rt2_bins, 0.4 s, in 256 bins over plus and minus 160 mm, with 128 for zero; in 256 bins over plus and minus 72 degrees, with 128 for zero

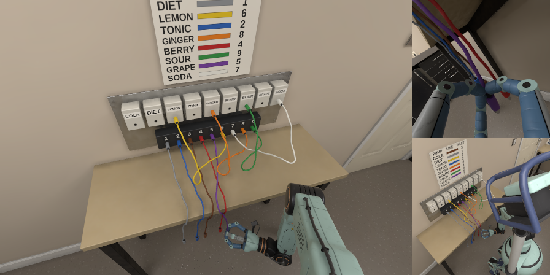R 344 15 601, 57 82 -1, 35 -26 -90, 0, tips 0 -1 131, 11 9 131, -9 4 130. Base. Camera 52 187 1515, 69 -20 -69, -28 -96 0

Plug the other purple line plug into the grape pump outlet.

0 128 128 128 128 128 128 233 128 129 127 126 127 127 129 127 127 128 128 128
